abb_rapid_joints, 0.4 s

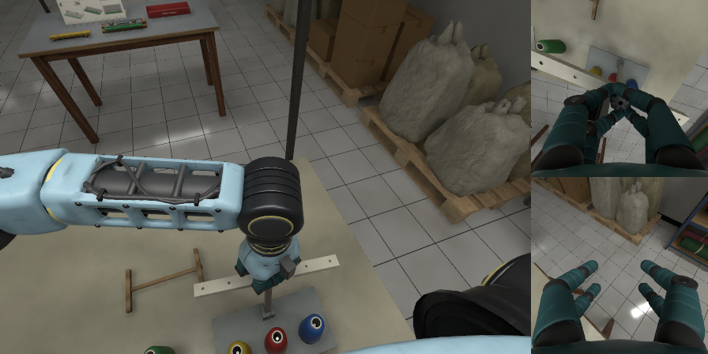R joints -30 6 84 141 42 -85 93, 181 -612 394, 46 -59 -66, -79 -62 0, 55, tips 19 -36 131, 19 36 131, -19 36 131, -19 -36 131. L joints 91 0 -94 111 90 -86 -143, 265 -85 336, 0 0 -100, 28 -96 0, 0, tips 21 -2 127, 19 -11 132, -19 1 128, -19 11 132. Torso joints 908. Base. Camera 122 -28 783, 59 -22 -78, -35 -94 0
T_ROB_R: MoveAbsJ [-30.3,6.3,83.9,141.4,42.2,-85.4,93.2], vmax, fine, tool0;
T_ROB_R: g_MoveTo 55.4;
T_ROB_R: Set_thumb [18.5,-35.9,131.3];
T_ROB_R: Set_index [18.6,35.6,131.2];
T_ROB_R: Set_middle [-18.6,35.7,131.1];
T_ROB_R: Set_ring [-18.6,-35.7,131.0];
T_ROB_L: MoveAbsJ [91.2,0.3,-94.2,111.0,89.5,-85.9,-142.9], vmax, fine, tool0;
T_ROB_L: g_MoveTo 0.0;
T_ROB_L: Set_thumb [21.3,-1.8,126.7];
T_ROB_L: Set_index [18.6,-10.9,131.9];
T_ROB_L: Set_middle [-18.6,1.1,128.2];
T_ROB_L: Set_ring [-18.6,10.9,132.0];
Set_torso [908.3];
Set_base [0.0,0.0,0.0];

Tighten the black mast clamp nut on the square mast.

T_ROB_R: MoveAbsJ [-30.3,6.4,83.9,141.3,42.1,-85.4,93.2], vmax, fine, tool0;
T_ROB_R: g_MoveTo 55.8;
T_ROB_R: Set_thumb [18.5,-36.1,131.3];
T_ROB_R: Set_index [18.6,36.0,131.2];
T_ROB_R: Set_middle [-18.6,35.8,131.1];
T_ROB_R: Set_ring [-18.6,-36.0,131.1];
T_ROB_L: MoveAbsJ [91.5,0.1,-94.2,110.8,89.8,-85.7,-153.7], vmax, fine, tool0;
T_ROB_L: Set_thumb [18.9,-3.1,126.0];
T_ROB_L: Set_index [18.6,7.7,122.9];
T_ROB_L: Set_middle [-18.6,9.8,123.2];
T_ROB_L: Set_ring [-18.6,-8.7,122.9];
